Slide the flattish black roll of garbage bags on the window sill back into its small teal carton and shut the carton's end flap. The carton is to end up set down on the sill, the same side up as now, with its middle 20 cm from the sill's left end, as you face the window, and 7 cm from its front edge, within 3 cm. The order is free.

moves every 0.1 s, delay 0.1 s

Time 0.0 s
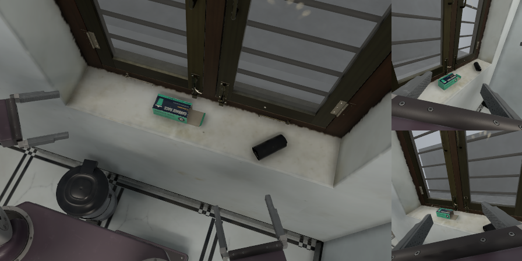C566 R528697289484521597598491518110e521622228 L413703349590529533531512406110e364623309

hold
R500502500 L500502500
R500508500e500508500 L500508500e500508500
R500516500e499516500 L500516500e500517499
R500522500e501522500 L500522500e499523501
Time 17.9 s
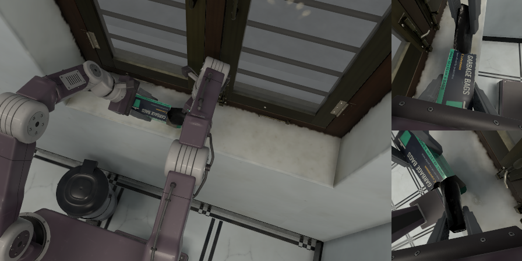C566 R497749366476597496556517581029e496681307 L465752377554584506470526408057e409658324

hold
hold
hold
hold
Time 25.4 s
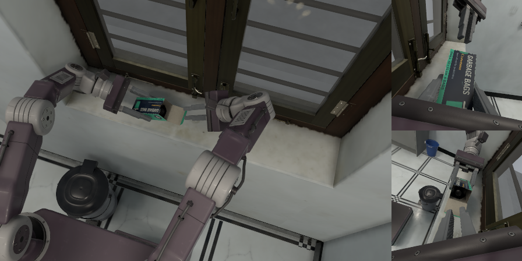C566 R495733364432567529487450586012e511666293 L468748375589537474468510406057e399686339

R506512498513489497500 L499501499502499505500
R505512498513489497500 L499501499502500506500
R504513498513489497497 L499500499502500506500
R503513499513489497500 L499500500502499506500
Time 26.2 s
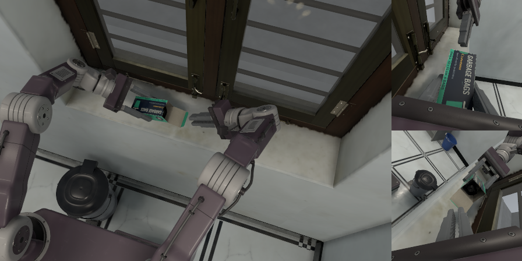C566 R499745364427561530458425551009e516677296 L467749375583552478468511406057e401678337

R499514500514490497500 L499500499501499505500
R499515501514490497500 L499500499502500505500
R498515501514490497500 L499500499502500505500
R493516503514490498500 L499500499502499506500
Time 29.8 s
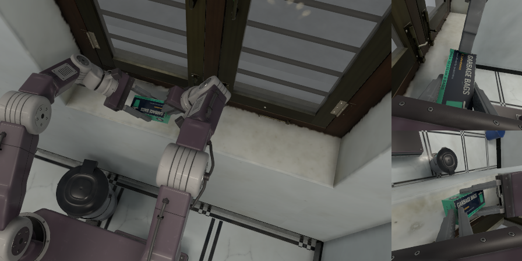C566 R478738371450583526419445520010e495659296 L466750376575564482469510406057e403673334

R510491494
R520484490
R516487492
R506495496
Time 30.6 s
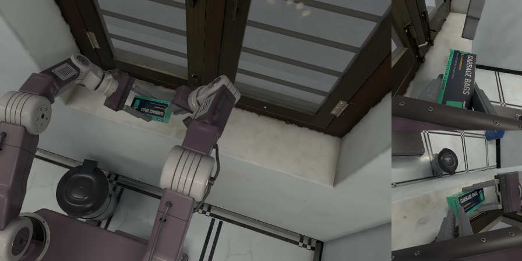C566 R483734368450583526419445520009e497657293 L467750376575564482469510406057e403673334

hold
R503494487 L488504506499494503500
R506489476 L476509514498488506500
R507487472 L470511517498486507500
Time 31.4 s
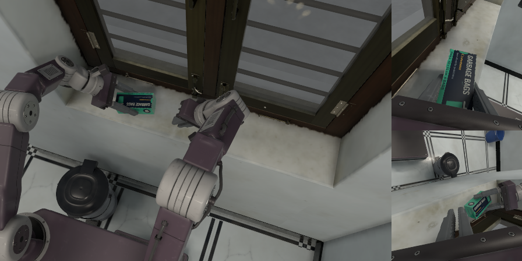C566 R488727352450582527419444520009e497645281 L449757386568574499497501400057e396671335

R508488472 L473512516498486507500
R508488472 L482514512499491505500
R507489474 L492516508500496503500
R505493483 L498515504
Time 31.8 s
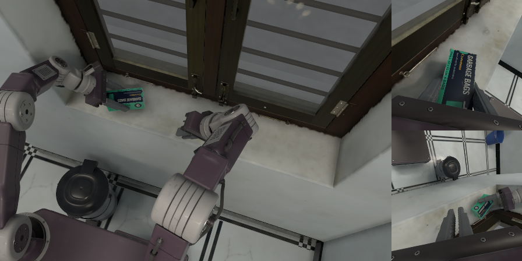C566 R492722341450582527419444520009e496640272 L441764392562578506511500401057e394673336

L500511502
L501506500
hold
hold
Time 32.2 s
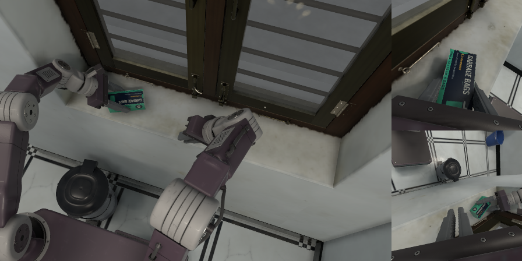C566 R492722340450583526419445520009e496639271 L441767393562578507511500401057e395676337

hold
L500499499500500500533
hold
hold
hold
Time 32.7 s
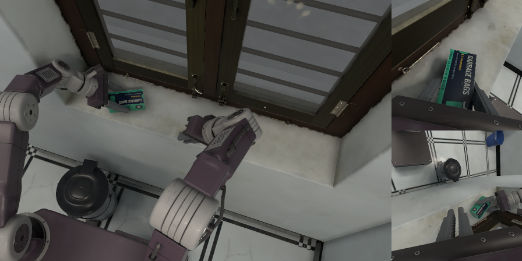C566 R492722339450583526419445520009e496639271 L441767393562578507511500401088e395676337

hold
L498488497
L496472494
L494463489
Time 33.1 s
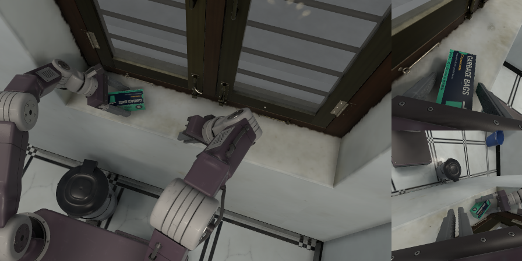C566 R492722340450583526419445520009e496639271 L441764393562578507511500401090e394671335

L493463483
L492466473
L491470462
L490472455499501500500
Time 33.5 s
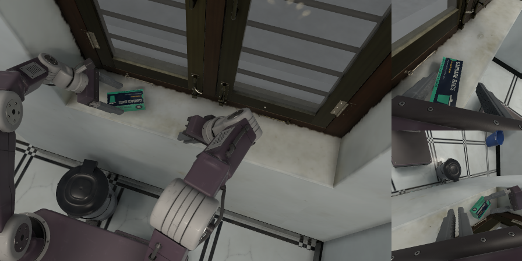C566 R492722339450583526419445520009e496639271 L437749384562578508512501401090e392655325

L489473453
L492481465
L497492484
hold
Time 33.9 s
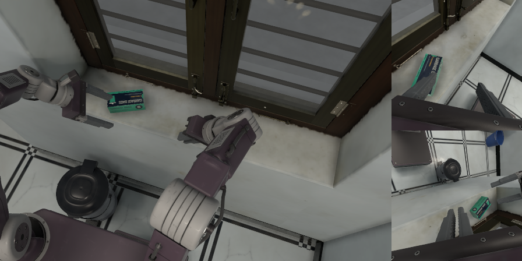C566 R492721339450583526419445520009e497639271 L434740368562578508512501401090e390645314

hold
hold
hold
L499498497
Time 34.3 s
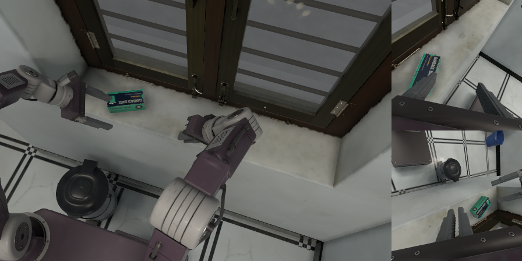C566 R492722340450583526419445520009e496639271 L434740368562578507511500401090e390645315

hold
hold
hold
hold
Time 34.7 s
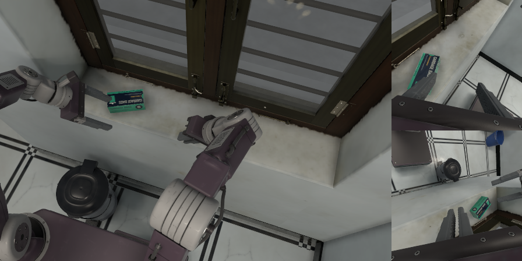C566 R492721339450583526419445520009e496639271 L434740368562578507511500401090e390645314

hold
hold
hold
hold
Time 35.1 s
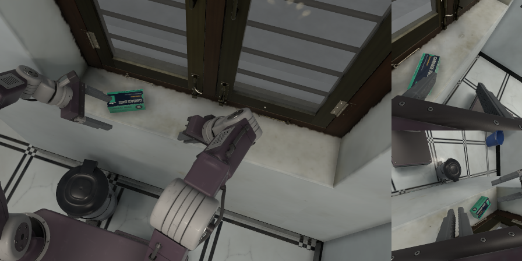C566 R492722339450583526419445520009e496639271 L434740368562578507511500401090e390645314

hold
hold
hold
hold
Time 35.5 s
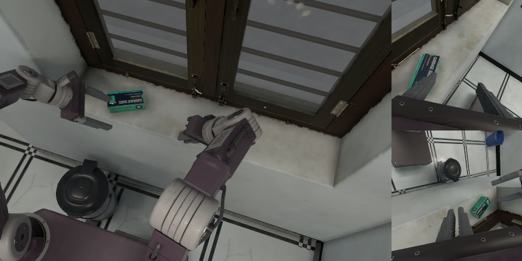C566 R492722339450583526419445520009e496639271 L434740368562578507511500401090e390645314

done
